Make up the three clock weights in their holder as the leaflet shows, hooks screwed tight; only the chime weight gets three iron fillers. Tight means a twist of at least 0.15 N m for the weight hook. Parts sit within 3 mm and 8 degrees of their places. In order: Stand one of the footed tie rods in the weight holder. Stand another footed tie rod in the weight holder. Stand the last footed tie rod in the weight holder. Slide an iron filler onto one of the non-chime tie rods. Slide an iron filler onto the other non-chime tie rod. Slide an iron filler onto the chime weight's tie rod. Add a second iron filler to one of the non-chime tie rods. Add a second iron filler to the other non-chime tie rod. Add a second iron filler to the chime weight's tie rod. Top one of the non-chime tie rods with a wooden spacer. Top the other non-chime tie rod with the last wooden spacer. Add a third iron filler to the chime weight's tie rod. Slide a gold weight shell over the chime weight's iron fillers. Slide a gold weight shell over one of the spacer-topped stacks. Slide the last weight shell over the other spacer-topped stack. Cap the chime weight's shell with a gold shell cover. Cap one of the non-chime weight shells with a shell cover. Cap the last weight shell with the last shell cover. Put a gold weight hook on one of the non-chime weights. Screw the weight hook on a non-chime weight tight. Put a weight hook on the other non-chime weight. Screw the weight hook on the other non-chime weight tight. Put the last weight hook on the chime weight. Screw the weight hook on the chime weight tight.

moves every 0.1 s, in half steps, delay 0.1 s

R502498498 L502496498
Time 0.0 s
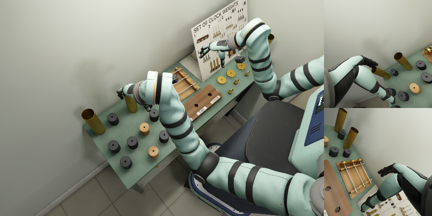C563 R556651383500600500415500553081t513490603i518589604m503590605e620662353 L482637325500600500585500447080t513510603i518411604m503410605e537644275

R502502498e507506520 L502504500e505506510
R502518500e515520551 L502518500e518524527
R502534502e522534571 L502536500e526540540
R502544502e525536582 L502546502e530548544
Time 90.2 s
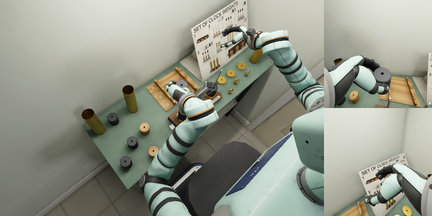C563 R567637399426565520526500597058t512504604i520575606m505575605e649655347 L522643345528571564592500460038t513488605i521437605m506437606e499665266

hold
hold
hold
hold
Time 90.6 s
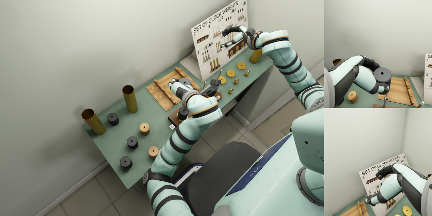C563 R567637399426565520526500597058t512504604i520575606m505575605e649655347 L523643346528571565592500460038t514488605i521437605m506437606e500665267

L502494496
hold
L500494494
hold
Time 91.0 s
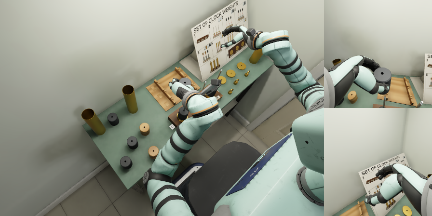C563 R567637399426565520526500597058t512504604i520575606m505575605e649655347 L523643346528571565592500460038t514488605i521437605m506437606e500665267

hold
hold
L513496489
L525498483
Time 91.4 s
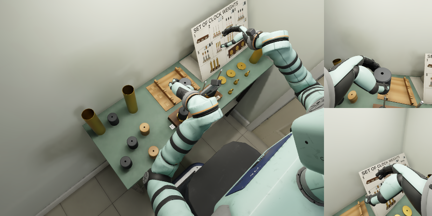C563 R567637399426565520526500597058t512504604i520575606m505575605e649655347 L524643346528571565592500460038t514488605i521437605m506437606e500665267

L525504485
L519510489
L508514492
L500518494e477502489
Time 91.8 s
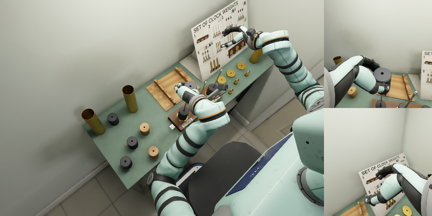C563 R567637399426565520526500597058t512504604i520575606m505575605e649655347 L529645343528571565592500460038t514488605i521437605m506437606e504667266

L498530496
L498542498
L500556498
L502566496e464502472
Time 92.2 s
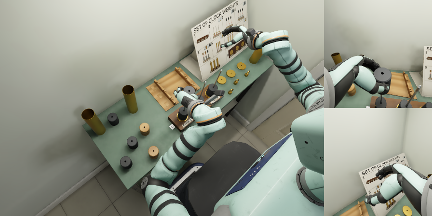C563 R567637399426565520526500597058t512504604i520575606m505575605e649655348 L529655344528571565592500460038t514488605i521437605m506437606e499668262

L500568496
L498568496
L498570496e477502477
L500564496e487506477
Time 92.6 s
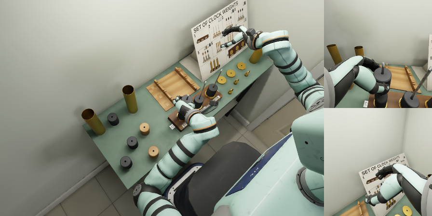C563 R567637399426565520526500597058t512504604i520575606m505575605e649655347 L529674344528571565592500460038t514488605i521437605m506437606e491669254

R500496496 L500544496e503512478
L500522496e507510484
Le504506492
L500496496t503466489m499516495
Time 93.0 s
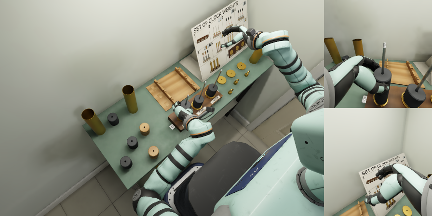C563 R567637399426565520526500597058t512504604i520575606m505575605e649655347 L529681344529571565592500460038t514488605i521437605m506437606e492671251

L498494496
hold
hold
hold
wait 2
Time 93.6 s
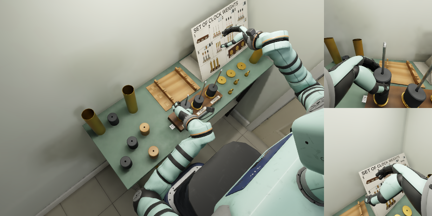C563 R567637399426565520526500597058t512504604i520575606m505575605e649655347 L529681344529571565592500460038t513488605i521437605m505437606e492671251

hold
L498498496t501482497i498509499m500508498
Lt500499500i500501500m500501500
Lt500501500i500499500m500499500
Lt500501500i500498500m500498500
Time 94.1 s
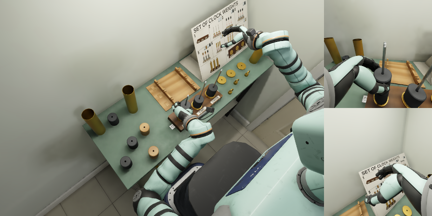C563 R567637399426565520526500597058t512504604i520575606m505575605e649655347 L529681344528571565592500460041t513490605i521436606m505436606e492671251

L500496498t500501500i500498500m500498500
L500496498t500502500i500498500m500497500
Lt500507499i500493499m500493499
L496496492t500507500i500491500m500491500
L482488469498500500500t500505500m500493500e504514466
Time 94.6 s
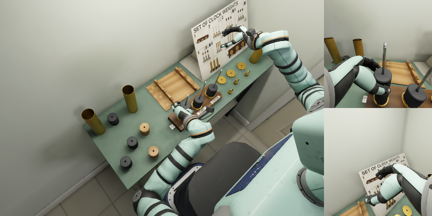C563 R567637399426565520526500597058t512504604i520575606m505575605e649655347 L528681343528571565592500460054t513496604i521428605m505429605e492671250

L463482444494500498500t500501500i499497500e499520442
L442486433488500493500e476510437
L424494434483500489500t500499500e457496437
L413504443479500489500e449484441
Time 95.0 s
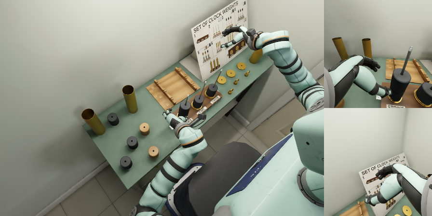C563 R567637398426564520526500597058t512504604i520575606m505575605e649655347 L519679332531574560591494460058t513497605i520426605m505425606e490674240

L407512453478500491500e443474447
L406518457482500493500e443468443
L406518457488500497500e447464439
L409520453494498506500e456464431
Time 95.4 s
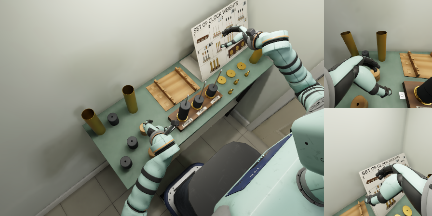C563 R567637399426565519526500597058t512504604i520575606m505575605e649655347 L495683320537580548590482462058t513496605i520426605m505425606e475666223

L411524451499496512500e466466426
L413526453505494516500e476468423
L416530455509494519500e488472427
L436532464507496516500
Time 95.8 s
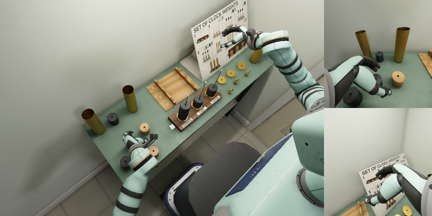C563 R567637398426565520526500597058t512504604i520575606m505575605e649655347 L478689311528582551593491464058t513496605i520426605m505425606e470661210

L457528478505496514500
L479516489
hold
hold
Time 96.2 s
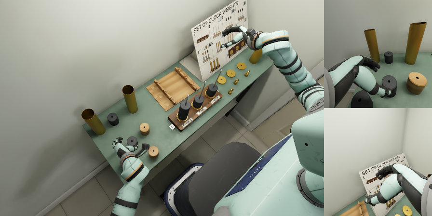C563 R567637399426565520526500597058t512504604i520575606m505575605e649655347 L469694307520582554594500466058t513496605i520426605m505425606e470658202

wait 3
L502496500
L502496502
hold
hold
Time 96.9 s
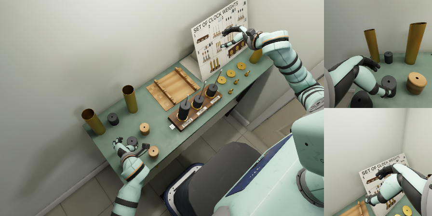C563 R567637398426565520526500597058t512504604i520575606m505575605e649655347 L469694307520582554594499466058t513496605i520426605m505425606e470659202

hold
L504516502
L508534508
L509540511
